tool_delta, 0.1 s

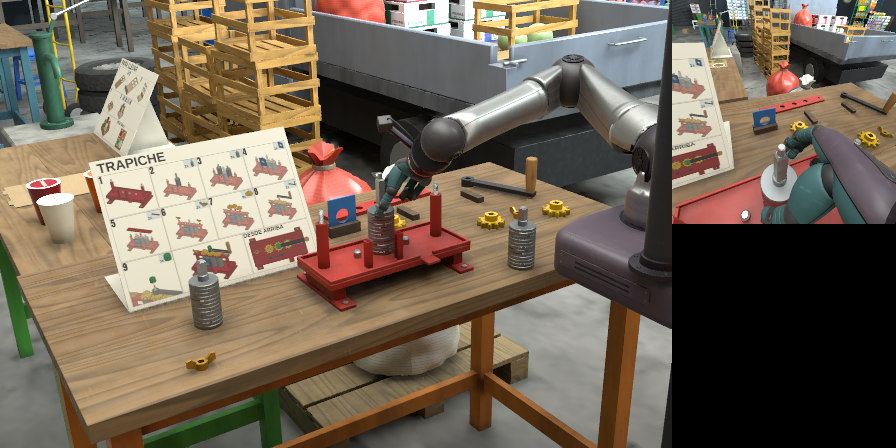R 66 556 1479, -53 84 10, 17 -1 98, 71, tips 15 4 124, 24 90 126, 7 90 125, -10 40 66, -22 39 60. Base. Camera 707, -2 37 93, 100 5 0

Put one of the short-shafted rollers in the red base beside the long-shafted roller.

R542495449508501488501t500499500i500500500m500501500r500500499l500500499
